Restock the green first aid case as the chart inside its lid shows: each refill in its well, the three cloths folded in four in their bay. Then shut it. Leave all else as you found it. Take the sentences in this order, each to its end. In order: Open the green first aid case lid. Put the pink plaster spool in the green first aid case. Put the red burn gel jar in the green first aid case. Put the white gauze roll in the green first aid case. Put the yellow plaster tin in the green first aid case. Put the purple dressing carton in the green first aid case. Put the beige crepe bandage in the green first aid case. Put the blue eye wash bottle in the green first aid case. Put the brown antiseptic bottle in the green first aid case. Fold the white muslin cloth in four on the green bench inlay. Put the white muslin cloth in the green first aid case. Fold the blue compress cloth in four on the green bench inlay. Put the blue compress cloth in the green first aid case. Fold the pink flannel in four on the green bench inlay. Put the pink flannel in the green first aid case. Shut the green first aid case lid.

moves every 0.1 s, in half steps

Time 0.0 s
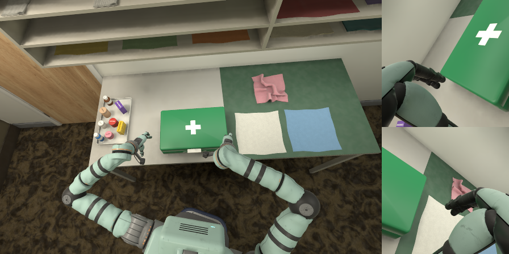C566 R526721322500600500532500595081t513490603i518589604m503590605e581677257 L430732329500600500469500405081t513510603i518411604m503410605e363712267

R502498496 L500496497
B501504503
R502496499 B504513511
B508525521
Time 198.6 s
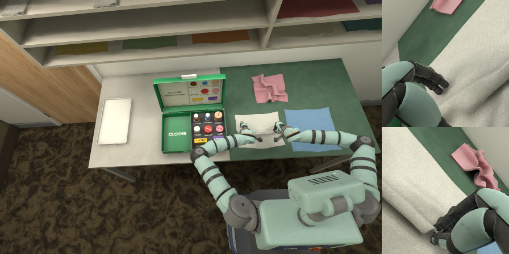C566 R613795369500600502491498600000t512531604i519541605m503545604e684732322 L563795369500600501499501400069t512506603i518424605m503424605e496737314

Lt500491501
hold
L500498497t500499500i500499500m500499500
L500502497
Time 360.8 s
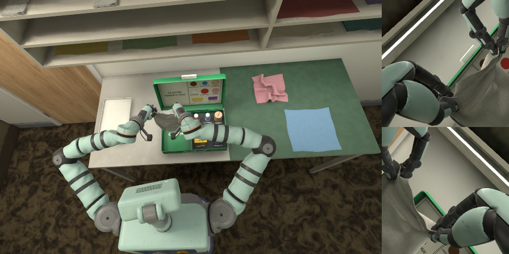C566 R470706361479590537466458584000t513534605i518539605m507543605e560689309 L444706360519590539472543414000t515463603i517452605m503458602e359690303

R506546489492502497500 L508544491491498502500
R508556488489502496500 L508556491489498502500
R508556491487502498500 L508556491489498502500
R506552495487502498500 L506552492489498502500
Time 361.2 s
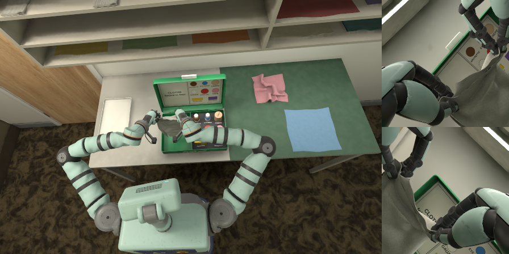C566 R472719359481594530467466588000t513534605i518539605m507543605e561693310 L446719358516594531473535410000t515463603i517452605m503458602e360694305

R506548495487500498500 L506548495489500502500
R505542496490500498500 L505542496489500502500
R503536497490502498500 L503536497489498502500
R502530499489502496500 L502530499489500502500
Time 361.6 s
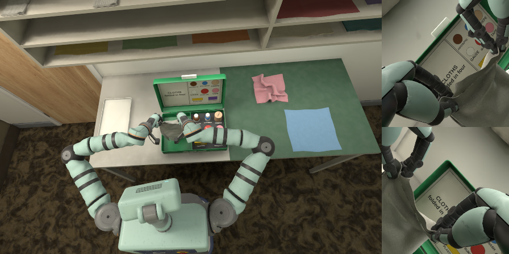C566 R473729359483596522467474591000t513534605i518539605m507543605e561697311 L447729358515596523473526407000t515463603i517452605m503459602e361698307

R500526503489500496500 L501524502489500502500
R500520506490500498500 L500520506490500501500
R500516513489500499500 L499516511490500501500
R499514517490500498500 L499514517490500501500
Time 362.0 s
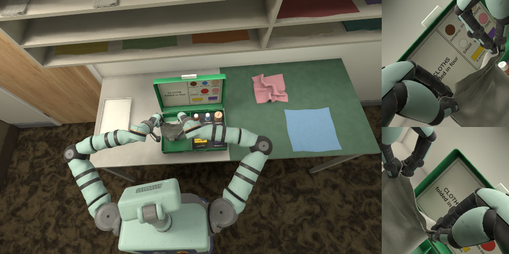C566 R473734361484598513467482593000t513534605i518539605m507543605e560699313 L447734360514598515473518405000t515463603i517452605m503459602e363700309

R499514520492500499500 L499514520491500502500
R500514521493500498500 L499514520493500501500
R500514518496500498500 L500514518494500500500
R499514517496500498500 L500514518496500501500
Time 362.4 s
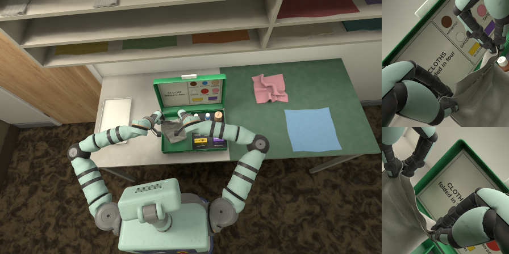C566 R473738366486599508466487593000t513534605i518539605m507543605e558701315 L447738365513599509473512405000t515463603i517452605m503459602e365702311

R500516518496500498500 L499514520496500501500
R500516518496500498500 L499516520496500501500
R500516518496500498500 L499516520496500501500
R500516521497500500500 L499516520
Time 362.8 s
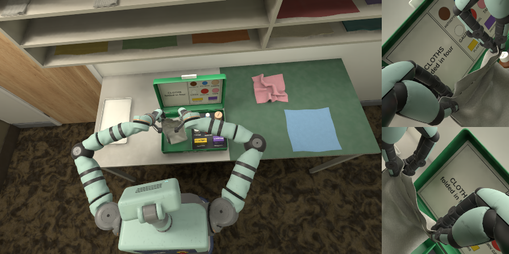C566 R473742370487599504466491594000t513534605i518539605m507543605e555703317 L447742370513599505472508404000t515463603i517452605m503459602e367705312

R499518520497500500500 L499518520498500501500
R500516518 L499516520498500501500
R500512516499500498500 L499512517
R499508511 L501508510
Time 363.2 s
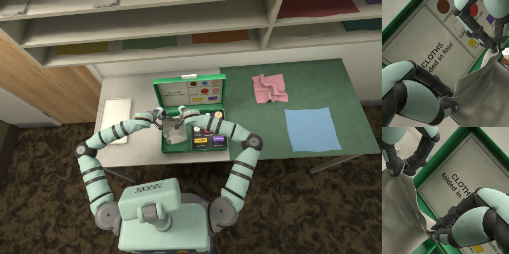C566 R472746375487599502466493594000t513534605i518539605m507543605e553706318 L447746374512599504472507404000t515463603i517452605m503459602e369707314

L500502503
R502498499
hold
hold
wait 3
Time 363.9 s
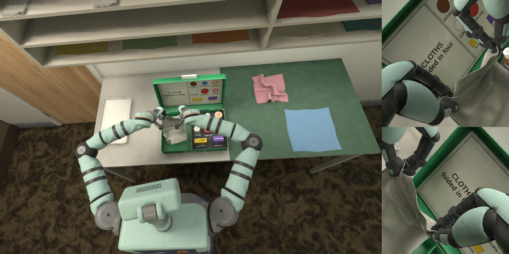C566 R472747375487599503466493594000t513534605i518539605m507543605e553707318 L447747375512599504472507404000t515463603i517452605m503459602e369708314

R500502503 L500502503498500501500
R499508508499500498500 L499508508
R499514514497500500500 L499514514497502500500
R499518520494498500500 L499518520494502500500
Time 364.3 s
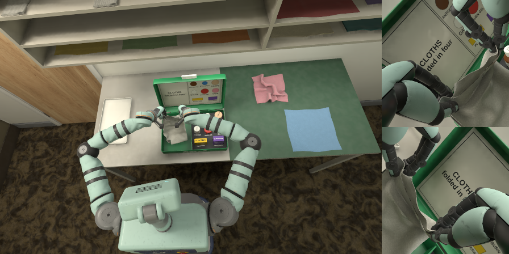C566 R472749378487599502466494594000t513534605i518539605m507543605e552708319 L447749377512599502472506404000t515463603i517452605m503459602e370710315

R500520521 L500520521494502500500
R500522521496500498500 L499520520496502501500
R500522521494500500500 L499520520496500501500
R499520520494498500500 L499522520494500500500
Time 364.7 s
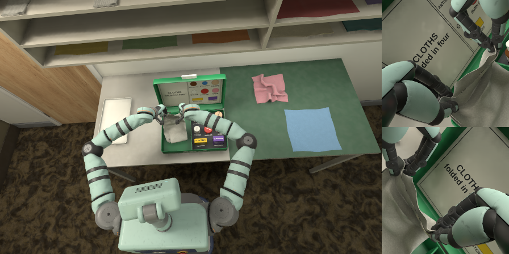C566 R472754383488599497465499594000t513534605i518539605m507543605e548712321 L446754382511599498471501404000t515463603i517452605m503459602e374713317

R500520518494498500500 L499522520494502500500
R499522520494498500500 L497520521496502501500
R500522521495500497500 L499520520496500501500
R500520518495500497500 L499520520493500501500
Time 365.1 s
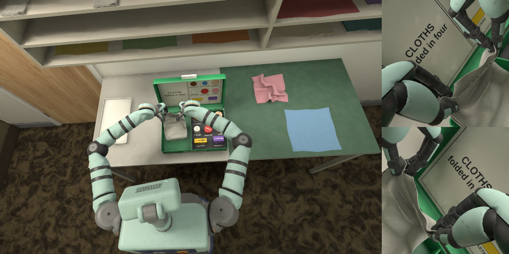C566 R472760388489599491464504593000t513534605i518539605m507543605e543715323 L446760387511599493470496405000t515463603i517452605m503459602e378716318

R500520518493498498500 L499522520493500501500
R500520518493498498500 L500522518493500501500
R499518514496500498500 L499516514496502501500
R501512510497500500500 L499508508498502501500
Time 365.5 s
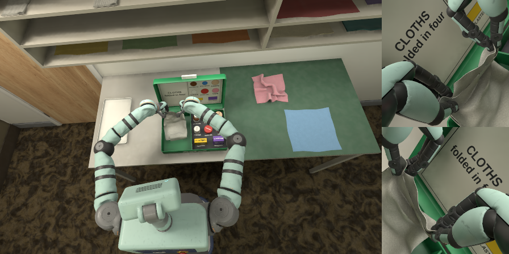C566 R472765392490599486463509592000t513535605i518539605m507543605e538718325 L446765391510599487469490405000t515463603i517452605m503459602e383719320

L500502503498500501500
hold
R500496497
hold
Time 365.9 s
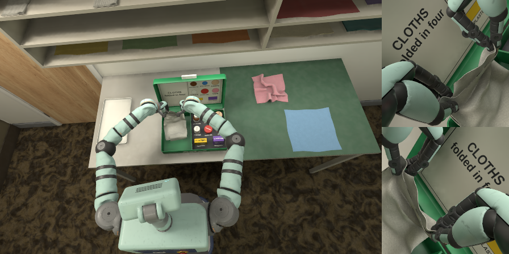C566 R472766393490598486463510592000t513535605i518539605m507543605e537719325 L446766392510599486469489406000t515463603i517452605m503459602e384720320

hold
R499498490503500500500 L498498491504500499500
R500498482506502500500 L498498483507498499500
R501500473510502502500e525496495 L498500473509498498500
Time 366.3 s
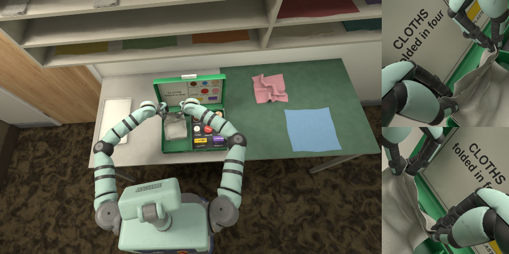C566 R472766391490599489464507593000t513535605i518539605m507543605e539719324 L446766390510599490470493405000t515463603i517452605m503459602e382720320

R501502467513502502500 L498502467513500497500e467500489
R501504465513500502500 L498504464514500498500
R501504465514500504500 L500504463513498497500
R501508465511502504500 L501508465510498497500
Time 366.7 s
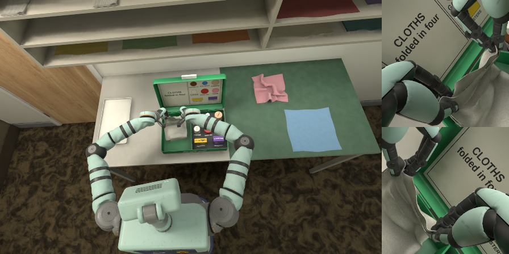C566 R471768384487599500464496593000t513534605i518539605m507543605e547718322 L446768383513599500471504404000t515463603i517452605m503459602e374720317

R501508467511502504500 L500508466511498498500
R501510467510500502500 L501508467511498498500
R503510466510500502500 L501510467509500498500
R502510469510502502500 L500512469510500499500
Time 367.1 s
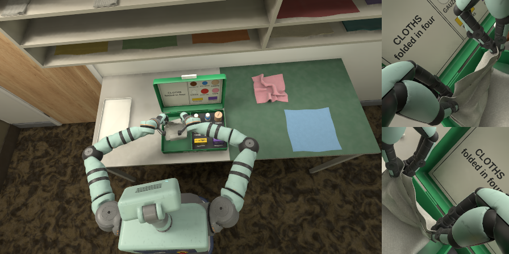C566 R472771377485599508465487593000t513534605i518539605m507543605e553721319 L446770377514599509472513405000t515463603i517452605m503459602e368722314

R501512470510502502500 L500512469510498499500
R501514470510502502500 L501514470509498498500
R502516472510502502500 L501516473509500498500
R502518475510502502500 L501516473511498498500
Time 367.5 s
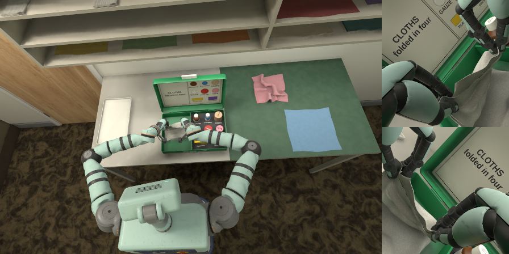C566 R472774372483597516467479592000t513534605i518539604m507543605e556725317 L446774371515597517473520406000t515463603i517452605m503459602e365727312

R500520476510500502500 L500518476511498498500
R500520476510500502500 L502520477510500499500
R502520477510502502500 L500522479508498501500
R501522480508502501500 L500522482507498499500
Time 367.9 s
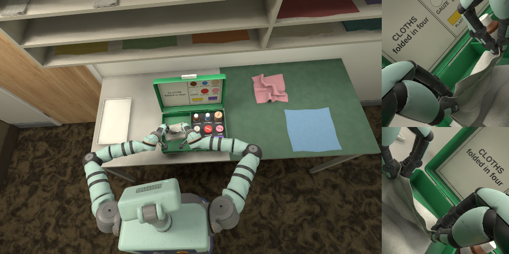C566 R472779367482596523468472591000t513534605i518539604m507543605e558732315 L446779367516596524475528407000t515463603i517452605m503459602e363733309

R501522483507502502500 L500522482507498499500
R501520486507502502500 L500520484507498499500
R500520487507502499500 L501520486506498500500
R500520487506502500500 L500520487506498500500e503518497
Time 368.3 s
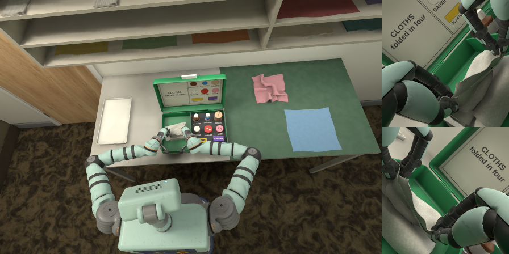C566 R472785365482594528470467590000t513534605i518539604m507543605e559738313 L446785364515594529476532408000t515463603i517452605m503459602e363740307

R500520487504502502500e497516497 L501520489506498500500
R501516492503502500500e496510498 L501514492
R500510494502502499500 L499510493
hold
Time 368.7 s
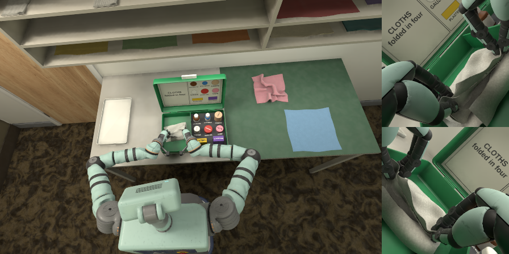C566 R472788363482594530471466590000t513534605i518539604m507543605e558741312 L446788362515594531477534409000t515463603i517452605m503459602e363742306

R500498497
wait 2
R499494496 L499494496503500500500
R499490493503500500500 L499490493
R498488489 L498488489
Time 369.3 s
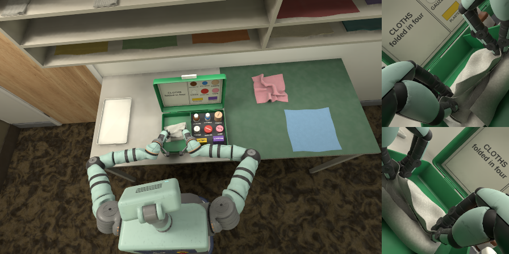C566 R472788363482594531471465589000t513534605i518539604m507543605e558741312 L446787362515594532477535409000t515463603i517452605m503459602e363743306

R498488486503500500500 L497488484502500499500
R500492482 L498494483504500499500
R501498480504500502500 L500498482
R500500482 L500498482
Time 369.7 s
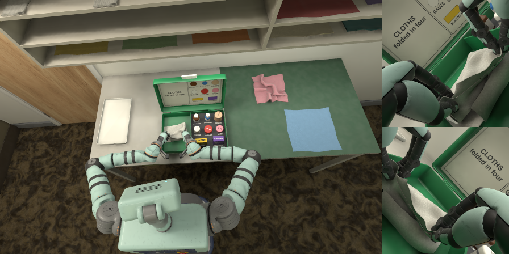C566 R472786360482593533471463588000t513534605i518539604m507543605e559743311 L446787359515593534477537410000t515463603i517452605m503458602e362744305

R501500486 L501498486502500499500t502477488
R501498492t503523489i497488494m497493496 L501498492t501483492i499515493m500500501
Rt501508496i499500499m497500499 L500498494t499496498i500507497m500496502
R500498497t500497499i499509501m498505500 Lt498506501i501500499m500493503
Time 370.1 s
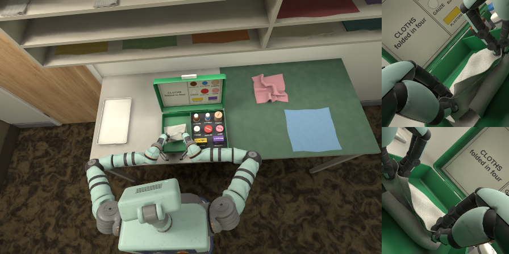C566 R472787358482593533471463588000t512534605i519539605m504543605e560744310 L446787357516593534477537410000t514463603i516451605m503458602e361745304

Rt500495499i499511501m500507500 Lt498507502i502500500m500493503
Rt501495500i499509500m500506500 Lt498508502m500494503
Lt499504501m500498501
Rt500499500i500501500m500500501 Lt500501500
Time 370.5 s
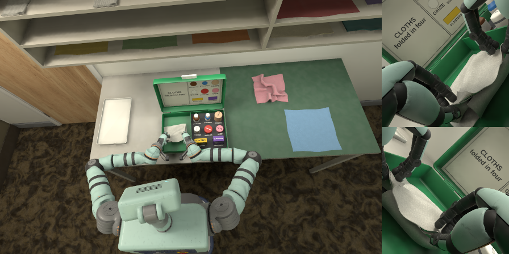C566 R472787358482593533471463588008t513530604i517550605m504549605e560744310 L446787357516593534477537410007t512471605i518451605m503451606e361745304

Rt500498500i500501500m500502500 Lt500502500i500497500m500498500
Rt500498500m500502500
Ri500501500 Lm500498500
R500496497
Rt500497500i500503500m500503500 Lt500502500i500498500m500498500
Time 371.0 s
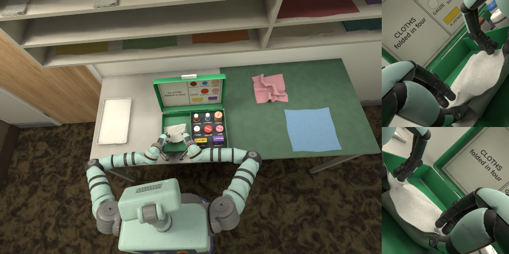C566 R472787358482593533471463588012t513527604i517551605m504552605e560744310 L446787357516593534477537410012t512473605i518448605m503449605e361745304

L500496497t500503500i500498500m500497500
Li500498500
hold
Rt500497500i500503500m500503500 Lt500502500i500498500m500498500
R500496497 L500496497t500503500i500497500m500497500
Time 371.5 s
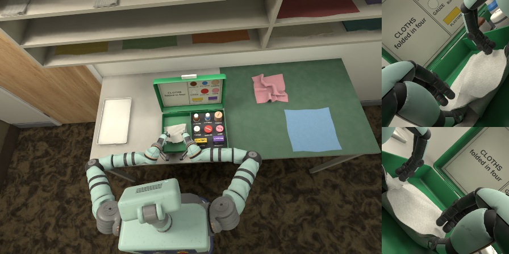C566 R472787358482593533471463588019t512524604i517555605m504555605e560744310 L446787357516593534477537410018t512476605i518446605m503445605e361745304

Lm500498500
hold
R499496498t500497500i500503500m500503500 Lt501502500i500498500m500498500
R500494497 L500496497t501503500i500497500m500497500
R499492496t500497500i500503500 L499492496t500502500i500498500m500498500
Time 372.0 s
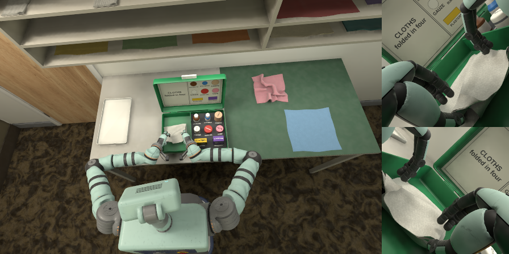C566 R472786358482593533471463588025t512521604i518558605m504559605e560744310 L446786357516593534477537410024t513479605i518442605m503442606e361745304

R499484493t500496500i500504500m500503500 L499482493t500504500i500496500m500496500
R501474489499498498500 L501474489498500501500t500502500i500498500m500498500
R501462486t501495500i500504500m500505500 L501464486497502503500t500505500i500495500m500495500e498474510
R501454486497498500500t501497500m500503500e503466510 L500456487496502501500t500502500i500498500m500499500e496466511
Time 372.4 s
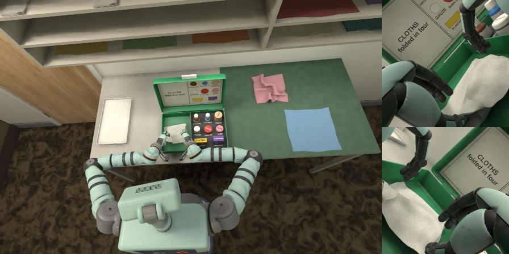C566 R472781356482593532470463588033t512517604i518562605m503562605e561741311 L446781355515593533476536410031t513482605i518439605m503439606e360742305

R502452490493498498500t500496500i500503500m500504500 L499452490496502501500t500505500i500496500m500496500e495464510
R503450495493496498500 L498450494494504502500i500497500
R507446496492494497500 L492444497491506502500
R514442498488492495500 L486440496487508503500t500501500
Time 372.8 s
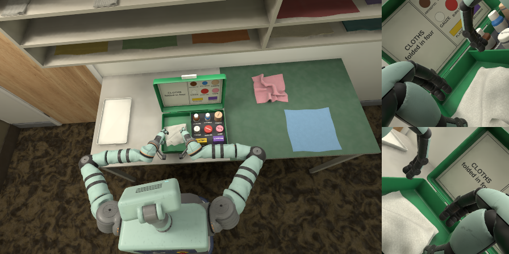C566 R473771354482595527467469589039t513514604i518565605m503566605e563731312 L445771353515595528473531409039t512487605i518435605m503435606e358732306

R521436500486490493500 L479436497485510505500
R524434500486488493500 L475436498484512506500
R521444500486490493500 L477442498485512505500
R517456501489492496500 L485456497490508503500
